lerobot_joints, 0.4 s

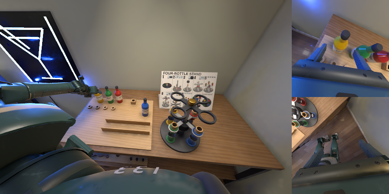R joints 144 63 -104 117 -53 110 -123, 311 -276 461, 1 -2 -100, 0 -100 2, 110. L joints 86 94 -114 85 -125 27 -125, 420 685 135, 57 38 -73, 58 -81 3, 82. Torso joints 438. Base. Head 30 40. Camera 103 42 596, 66 38 -64, 50 -87 0
{"right_j1.pos": 143.7, "right_j2.pos": 63.4, "right_j3.pos": -103.7, "right_j4.pos": 117.0, "right_j5.pos": -53.3, "right_j6.pos": 110.4, "right_j7.pos": -123.2, "right_grip.pos": 100, "left_j1.pos": 85.8, "left_j2.pos": 94.3, "left_j3.pos": -113.8, "left_j4.pos": 85.1, "left_j5.pos": -124.9, "left_j6.pos": 26.8, "left_j7.pos": -125.0, "left_grip.pos": 75, "t1.pos": 438.3, "forward.pos": 0.0, "left.pos": 0.0, "turn_left.pos": 0.0, "pan.pos": 30.0, "tilt.pos": 40.1}

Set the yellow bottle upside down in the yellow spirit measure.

{"right_j1.pos": 143.7, "right_j2.pos": 63.5, "right_j3.pos": -103.6, "right_j4.pos": 117.0, "right_j5.pos": -53.3, "right_j6.pos": 110.4, "right_j7.pos": -123.1, "right_grip.pos": 100, "left_j1.pos": 80.3, "left_j2.pos": 83.5, "left_j3.pos": -117.9, "left_j4.pos": 70.7, "left_j5.pos": -120.7, "left_j6.pos": 17.5, "left_j7.pos": -122.2, "left_grip.pos": 75, "t1.pos": 438.3, "forward.pos": 0.0, "left.pos": -0.1, "turn_left.pos": 0.0, "pan.pos": 29.9, "tilt.pos": 40.0}
